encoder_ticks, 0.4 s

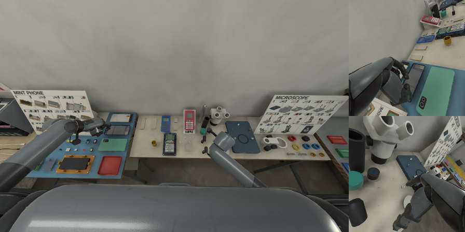R joints -12 38 -37 112 -9 -85 103, 387 -284 53, -5 10 -99, 50 -86 -11, 68, tips 17 -11 122, 29 103 124, 6 44 75, -13 40 67. L joints -24 65 0 112 79 -44 -32, 424 418 139, 1 -1 -100, -82 57 -1, 2, tips 18 -33 108, 25 -60 109, 6 -44 75, -13 -40 67. Torso joints 774. Base. Camera 121 1 757, 56 1 -83, 2 -100 0
1910,2478,1629,3326,1950,1081,3225,68,17,-11,122,29,103,124,6,44,75,-13,40,67,1775,2782,2053,3321,2950,1552,1684,2,18,-33,108,25,-60,109,6,-44,75,-13,-40,67,774,0,0,2048

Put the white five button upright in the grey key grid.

1963,2490,1608,3261,1946,1083,3174,37,17,15,108,27,86,120,6,44,75,-13,40,67,1775,2782,2053,3321,2950,1552,1684,3,18,-33,108,25,-60,109,6,-44,74,-13,-40,66,774,0,0,2048
